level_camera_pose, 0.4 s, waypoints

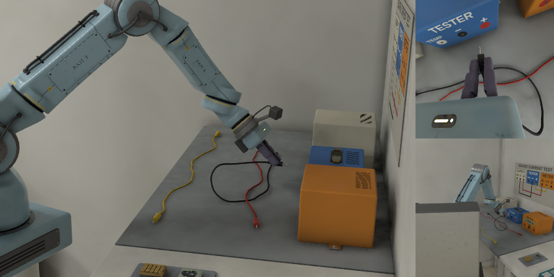R 164 538 1546, 66 71 -24, -33 -2 -94, 10. Base. Camera 1417, 0 30 95, 100 -1 0
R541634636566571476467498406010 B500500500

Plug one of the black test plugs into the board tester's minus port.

R551643641569571485480499402000
